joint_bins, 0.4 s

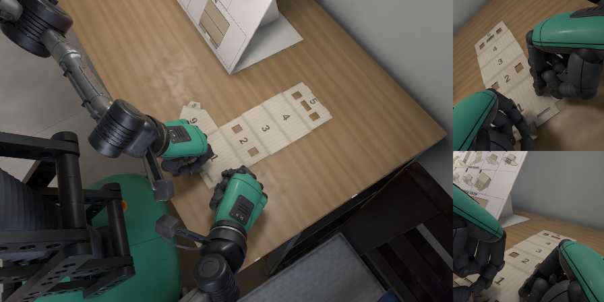R joints 4 38 -28 101 93 -36 -32, 408 -65 11, -7 64 -76, 80 50 35, 0, tips 21 44 81, 17 50 125, 6 43 74, -10 40 66, -22 39 60. L joints 26 14 -65 110 -1 -102 79, 345 -31 12, -15 -5 -99, -95 -26 16, 0, tips 18 -43 105, 19 -56 108, 6 -44 66, -10 -41 58, -21 -40 53. Torso joints 298. Base. Camera 362 -306 659, 9 41 -91, 96 -28 -3

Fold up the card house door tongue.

128 128 128 128 128 128 128 0 128 128 128 128 128 128 128 128 128 128 128 128 128 128 128 131 124 142 121 149 125 118 0 128 128 128 128 128 128 128 128 126 128 127 127 128 127 127 128 128 128 128
